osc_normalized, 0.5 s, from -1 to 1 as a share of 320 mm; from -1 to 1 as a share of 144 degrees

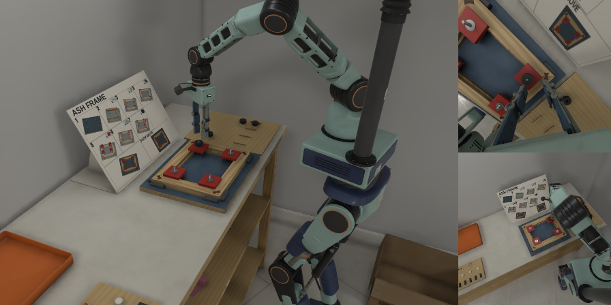R 494 189 94, 0 0 -100, 97 -25 0, 40. Base. Camera -371 1191 772, 51 -70 -50, -80 -61 4

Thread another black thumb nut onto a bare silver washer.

[0.056, -0.123, 0.009, -0.002, 0.000, 0.322, 0.42, 0.000, 0.000, 0.000]
